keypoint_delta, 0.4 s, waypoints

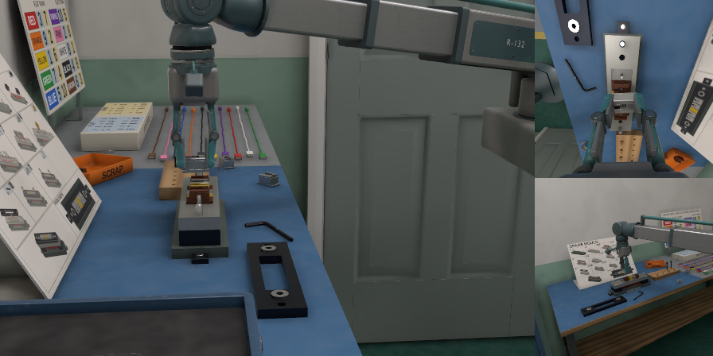R -108 241 1043, 0 100 0, -99 0 -16, 30. Base. Camera 1217, 0 25 97, 100 0 0

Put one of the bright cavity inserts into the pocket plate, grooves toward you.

R508519479471501494529501506 B499500500
